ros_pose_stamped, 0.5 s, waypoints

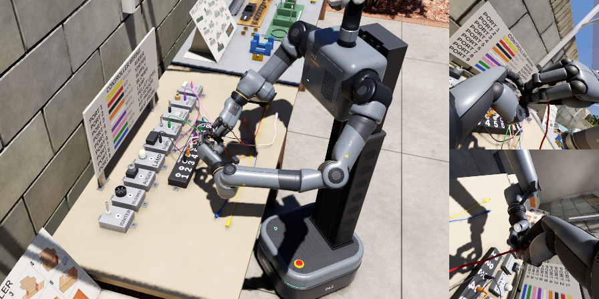R 537 -10 244, 47 -31 -83, 58 81 2, 3, tips 17 34 123, 24 54 125, 6 54 124, -13 41 57. L 546 -26 226, -60 -80 4, -78 58 -23, 0, tips 15 -35 107, 25 -55 110, 6 -45 63, -14 -43 56. Base. Camera 1090 1214 1361, -32 -67 -66, -91 41 3
right_pose: {position: {x: 0.5368, y: -0.0103, z: 0.2439}, orientation: {x: 0.295, y: 0.909, z: -0.080, w: 0.284}}
right_gripper: {position: 0.0033}
right_thumb: {thumb_x: 0.0172, thumb_y: 0.0344, thumb_z: 0.1230}
right_index: {index_x: 0.0241, index_y: 0.0542, index_z: 0.1253}
right_middle: {middle_x: 0.0056, middle_y: 0.0541, middle_z: 0.1242}
right_ring: {ring_x: -0.0134, ring_y: 0.0413, ring_z: 0.0573}
left_pose: {position: {x: 0.5458, y: -0.0265, z: 0.2259}, orientation: {x: 0.236, y: -0.651, z: 0.395, w: 0.604}}
left_gripper: {position: 0.0000}
left_thumb: {thumb_x: 0.0152, thumb_y: -0.0345, thumb_z: 0.1070}
left_index: {index_x: 0.0247, index_y: -0.0554, index_z: 0.1096}
left_middle: {middle_x: 0.0056, middle_y: -0.0452, middle_z: 0.0633}
left_ring: {ring_x: -0.0136, ring_y: -0.0428, ring_z: 0.0563}
base: {forward: 0.0000, left: 0.0000, turn_left: 0.000}

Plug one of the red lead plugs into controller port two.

right_pose: {position: {x: 0.5358, y: -0.0108, z: 0.2446}, orientation: {x: 0.295, y: 0.909, z: -0.082, w: 0.284}}
right_gripper: {position: 0.0000}
right_thumb: {thumb_x: 0.0189, thumb_y: 0.0502, thumb_z: 0.1172}
right_index: {index_x: 0.0231, index_y: 0.0415, index_z: 0.1202}
right_middle: {middle_x: 0.0056, middle_y: 0.0454, middle_z: 0.1195}
right_ring: {ring_x: -0.0133, ring_y: 0.0413, ring_z: 0.0571}
left_pose: {position: {x: 0.5479, y: -0.0281, z: 0.2253}, orientation: {x: 0.236, y: -0.651, z: 0.395, w: 0.603}}
left_gripper: {position: 0.0036}
left_thumb: {thumb_x: 0.0148, thumb_y: -0.0312, thumb_z: 0.1075}
left_index: {index_x: 0.0247, index_y: -0.0586, index_z: 0.1099}
left_middle: {middle_x: 0.0056, middle_y: -0.0453, middle_z: 0.0632}
left_ring: {ring_x: -0.0134, ring_y: -0.0428, ring_z: 0.0562}
